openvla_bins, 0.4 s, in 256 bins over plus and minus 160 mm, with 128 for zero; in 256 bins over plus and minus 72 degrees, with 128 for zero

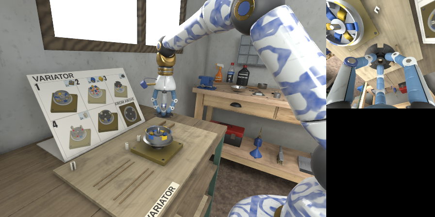R 2 9 699, -4 94 33, 4 -33 94, 25, tips 0 -19 146, 19 10 146, -19 10 147. Base. Camera 356, 5 -95 -32

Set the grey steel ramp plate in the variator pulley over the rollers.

118 142 55 128 128 128 19 128 128 128 128 128 128 128 128 128 128 128 128
